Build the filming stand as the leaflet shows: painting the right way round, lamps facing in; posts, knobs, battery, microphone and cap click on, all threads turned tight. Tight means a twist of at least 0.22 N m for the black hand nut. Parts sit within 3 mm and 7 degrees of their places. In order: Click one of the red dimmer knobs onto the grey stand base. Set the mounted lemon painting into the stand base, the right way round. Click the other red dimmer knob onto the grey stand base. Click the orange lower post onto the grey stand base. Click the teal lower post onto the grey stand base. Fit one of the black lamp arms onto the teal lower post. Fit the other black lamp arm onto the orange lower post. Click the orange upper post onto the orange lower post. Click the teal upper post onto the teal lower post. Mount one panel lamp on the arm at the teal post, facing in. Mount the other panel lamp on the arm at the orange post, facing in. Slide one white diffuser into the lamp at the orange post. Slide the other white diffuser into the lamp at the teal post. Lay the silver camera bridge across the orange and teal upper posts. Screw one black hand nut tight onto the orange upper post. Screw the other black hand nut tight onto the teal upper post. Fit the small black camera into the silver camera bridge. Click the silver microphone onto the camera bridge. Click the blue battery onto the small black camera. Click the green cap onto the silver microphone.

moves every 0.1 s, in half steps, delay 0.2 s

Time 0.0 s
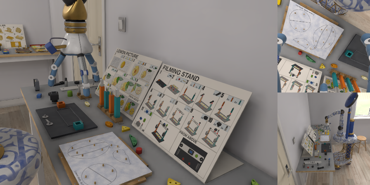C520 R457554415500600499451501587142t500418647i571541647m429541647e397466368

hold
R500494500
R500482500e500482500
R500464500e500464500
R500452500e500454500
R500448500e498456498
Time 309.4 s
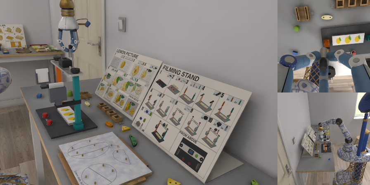C520 R423543520500600501490501401014t500485645i513507645m487508645e345459524

R532464370498528500500
R532482368498530500500
R530508370500530500500i481491489
R524526391500526500500
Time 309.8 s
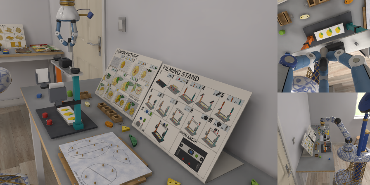C520 R430535492500600500469500405014t500485645i513507645m487508645e354462517

R514538426498518498500
R506532465498510498500
R503516490
hold
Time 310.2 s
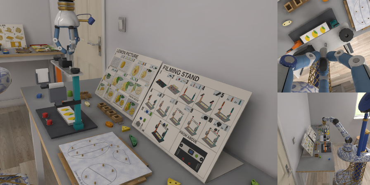C520 R434541476500600501455500411014t500485645i512507645m487508645e363467511

hold
hold
R500502500
R500506500502500500500
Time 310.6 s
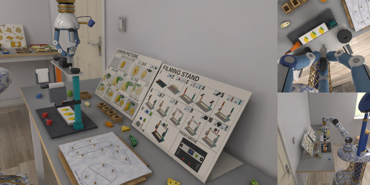C520 R434542476500600500455500411014t500485645i512507645m487508645e363467511

R500510500
R500512498502500500500
R502510500502500502500
R502508500m519490488
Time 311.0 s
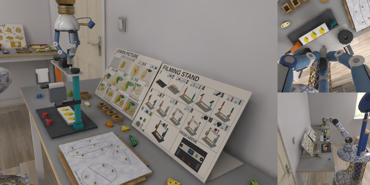C520 R434544476500600501455501411014t500485645i512507645m487508645e364468511

R500506500502500500500
R498504500
R500504500
R502506500
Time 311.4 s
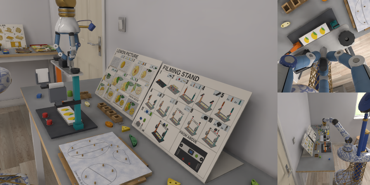C520 R434545475499600503455502411014t500485645i512507645m487508645e364468510

R500508500
R498508500
R500508500
R500510500
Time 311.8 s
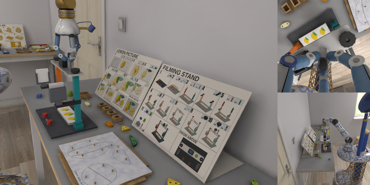C520 R434547475500600503455502411014t500485645i513507645m487508645e365469511

R500512500
R500512500
R500500500
hold
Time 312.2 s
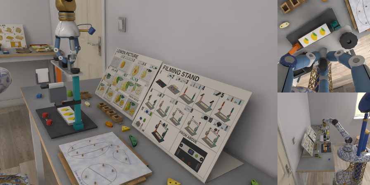C520 R435549476500600503455502411014t500485645i512507645m487508645e365469511

R500500500
hold
hold
hold
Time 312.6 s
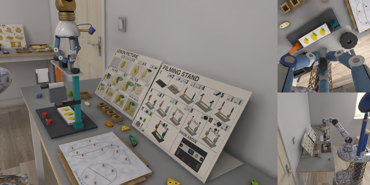C520 R434549476500600503455502411014t500485645i513507645m487508645e365469511

hold
R500504500
R500510500
R500514500
R500516500
R500518500
Rt500513493i481492489m518491489
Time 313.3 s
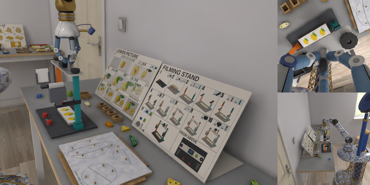C520 R434549476500600503455502411014t500485645i512507645m487508645e365469511

R500518500i483490489m518490489
hold
R498518500
hold
R500518502
hold
R502500500500500500500i484491491m517490491
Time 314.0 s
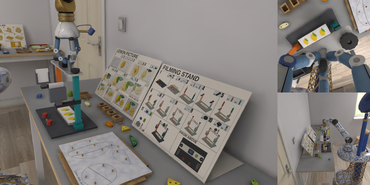C520 R434550476500600503455503411014t500485645i513507644m487507644e365469511

R502502500t500506497i492495496m508495496
R500508500500500502500t500500499i499500500m501500500
Rt500499500i501500500m500500499
Rt500499500i501501500m499501500
Rt500498500i501501499m499501499
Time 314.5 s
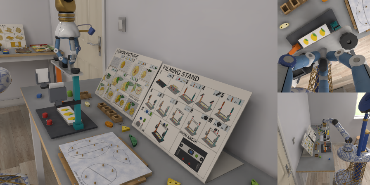C520 R434549475500600503455502411016t500483645i514507644m486508645e365469511

R498500500t500497500i502502500m498501500
R500482500t500489501i510506501m491505501
R500458502i511507502m490506502
R483438510500498500500t500492501i509505502
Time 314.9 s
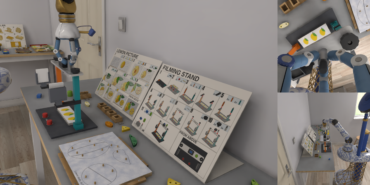C520 R434550476499600503455502411021t500481645i516509644m484509644e365469511

R454426525500492500500
R425444548498488498500t500498501m498501501
R407480571498486500500
R400514583498484502500
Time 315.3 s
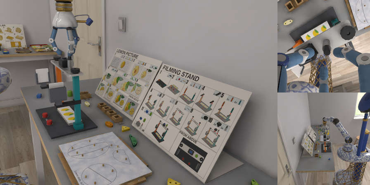C520 R428537479500600502458502409042t500471646i525514646m475514646e353461512

R403536587500484502500
R405550587500484502500
R407556587500484502500
R413562588500484502500
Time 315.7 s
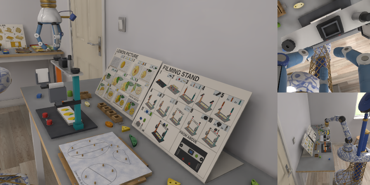C520 R408541496501600501469501405043t500470647i526514646m474515647e331451511

R419566587500484502500
R425574589500484502500
R431580588500482502500
R439586587502482502500
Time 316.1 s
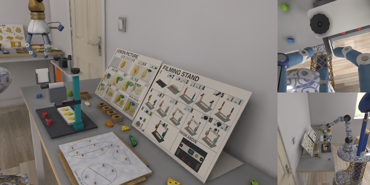C520 R389555514500600500481500402043t500470647i526514646m474515647e321449507

R445592584502480502500
R451596584500480500500
R455598583500478500500
R459598581502478500500
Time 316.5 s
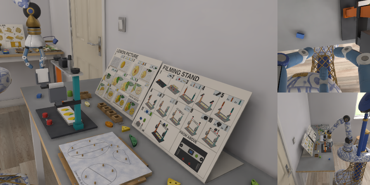C520 R376574532499600500495500400043t500470647i526514646m474515647e327451519

R462598575502478500500
R468586560502482500500
R482566538504490500500
R492542517504496500500
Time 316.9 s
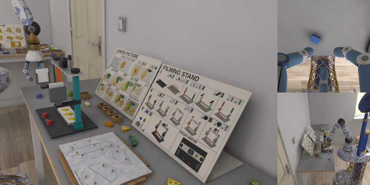C520 R367594548499600498511498401043t500470647i526514646m474515647e337460537

R499518506
hold
hold
hold
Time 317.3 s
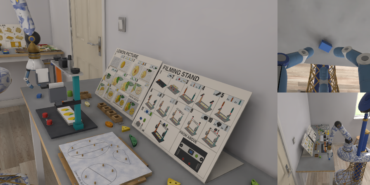C520 R365602552499600500514500401043t500470647i526514646m474515647e341463541

hold
R502524498500498500500
R504548498500496500500
R506560497500496500500
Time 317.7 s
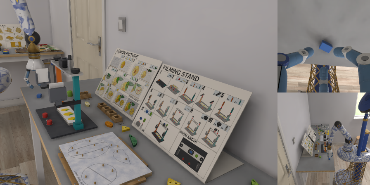C520 R365602552500600500514500401043t500470647i526514646m474515647e343464541

R502554498
R500532498
R500510500
hold
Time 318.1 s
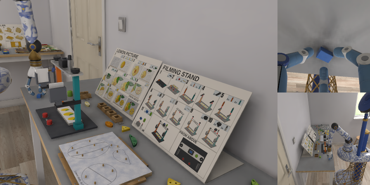C520 R366614552499600500516500401043t500470647i526514646m474515647e353472544

hold
Rt500503500i498499500m503498500
Rt500506500i496498500m505497500
hold
Rt500506500i496498500m505497500
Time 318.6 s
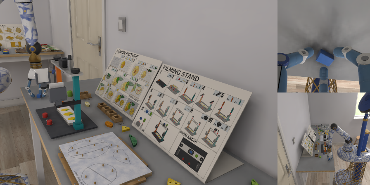C520 R366614552499600500516500401041t500471647i525514646m476514647e353472544

Rt500506500i496498500m505497500
Rt500505500i496498500m505497500
Rt500506500i496498500m505497500
Rt500506500i496498500m505497500
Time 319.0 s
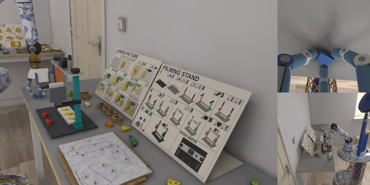C520 R366614552499600500516500401028t500479647i520512646m481511647e353472544

Rt500506500i496498500m505497500
Rt500504498i496497498m505497497
Rt500510494i486492492m514492491
Rt500517490i478487486m522487485
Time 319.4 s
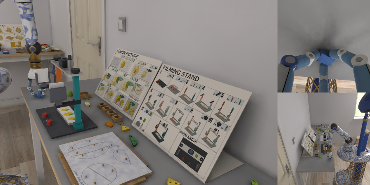C520 R366614552499600500516500401021t500484648i518511647m485509648e353472544

R502496498500498500500t500519489i476487485m524487484
R507476493500496500500
R515450488500494500500t500517491i478488486
R526420477500490500500
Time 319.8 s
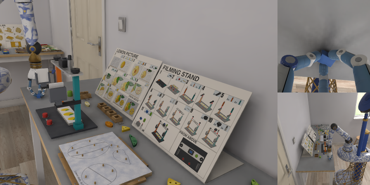C520 R366613551499600500517500401017t500485646i516509646m486508646e352470543

R537396466500486500500t500516491
R544384459500484500500
R546382457500484500500
R549380454498484500500
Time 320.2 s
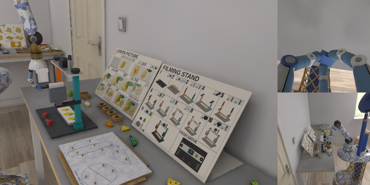C520 R372595546500600501525501403017t500486645i516509645m486508646e338458531

R549382452498482500500
R551382450498482500500
R553384448498482500500
R558390443498484500500
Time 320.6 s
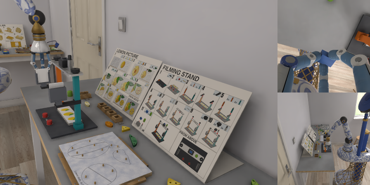C520 R383570536501600501537501407016t500486645i516509645m486508646e326451515

R565396437498484500500
R572414424498486500500
R581434413498488500500
R586460404498490500500
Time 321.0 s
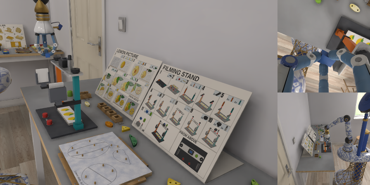C520 R395547524501600501548501412016t500486645i516509645m486508646e324450510

R590478400496492500500
R589492398
R582502405498496500500
R562512427500496498500
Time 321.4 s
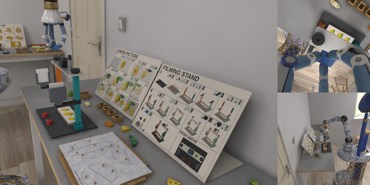C520 R413539504500600500553500415016t500486645i516509645m486508646e340454513

R539518453i477488486m524489484
R518512480498498498500
R506504495
hold
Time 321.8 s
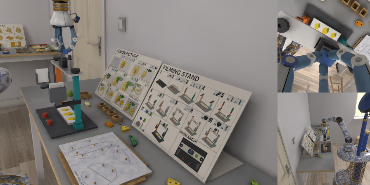C520 R425542491500600501554501416016t500486645i516509645m486508646e350459512

hold
R500502500
R498506500498502498500
R496510500
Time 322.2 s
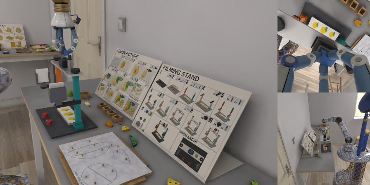C520 R425542491500600500555500416016t500486645i516509645m486508646e350459512

R496510500
R496510500498502498500
R498510500
R498508500
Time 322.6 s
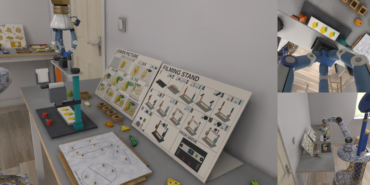C520 R425544491501600499554498416016t500486645i516509645m486508646e350459513

R500506498
R500504498
R498504500
R500508500t500515492i476489486
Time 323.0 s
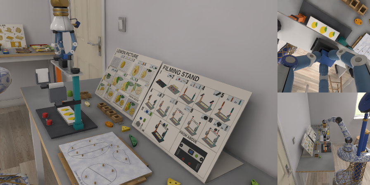C520 R424546491501600498554498416016t500486645i516509645m486508646e350459513

R500510500
R500512500
R500500500
hold
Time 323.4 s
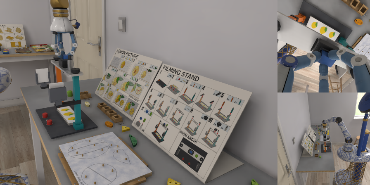C520 R424547491502600498554498416016t500486645i516509645m486508645e350459513

hold
hold
hold
hold
Rm524490485
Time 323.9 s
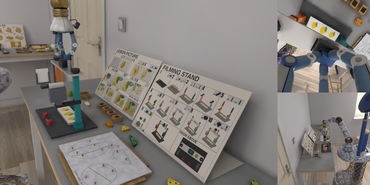C520 R424546491501600498554498416016t500486645i516509645m486508646e350459513

R500504500
R500508500
R500512498
R502516498
R502516500
R502516500t500516491i478487486m522487485
R500518498
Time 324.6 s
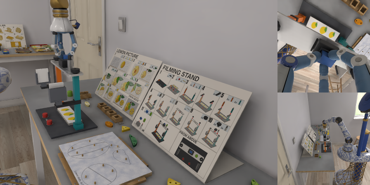C520 R424547491502600498554498416016t500486645i516509645m487508645e350459513

hold
R502518500
R502518500
hold
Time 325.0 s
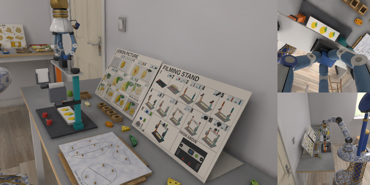C520 R424547491502600498554497416016t500486645i516509645m487507645e350459513

hold
R502502500t500509496i488494494m512493494
R500504500t500501500i499500500m501500500
Rt500499500i501500500m500501500
Rt500499500i501500500m499501500
Rt500498500i501500500m499501500
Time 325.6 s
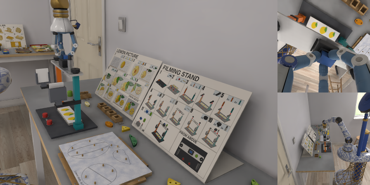C520 R424547491501600498554498416019t500485645i518510645m485508645e350459513

R500502502t500497500i502501500m498501500
R497484508500498500500t500488500i508506501m490506501
R492468523500496500500t500488501i511508501m488507501
R482466556500490500500i507505501
R476480591500482502500i502501501m496503501
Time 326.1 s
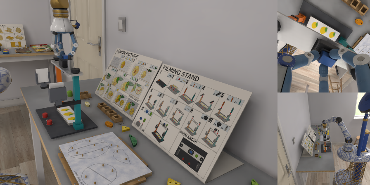C520 R424545492501600498554498416031t500477646i522512646m480511646e348458513

R481500617500476502500
R490518628500474502500t500499500
R494538627500472502500
R494556625502470502500
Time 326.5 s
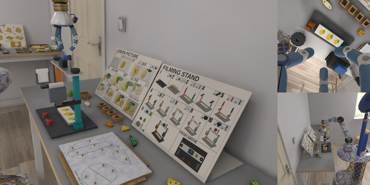C520 R419542512501600498565497424044t500471646i527515647m474515647e342456518

R486572612502472502500
R479586603502472502500
R473596587502474502500
R472606577502476500500
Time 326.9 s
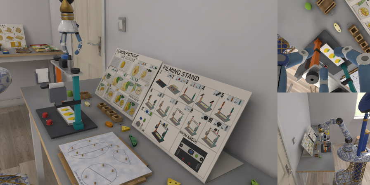C520 R417555537500600498580499440044t500470646i526515647m474515647e345459526

R469612568504476500500
R469616564504476500500
R470614556502478500500
R473608551502480500500
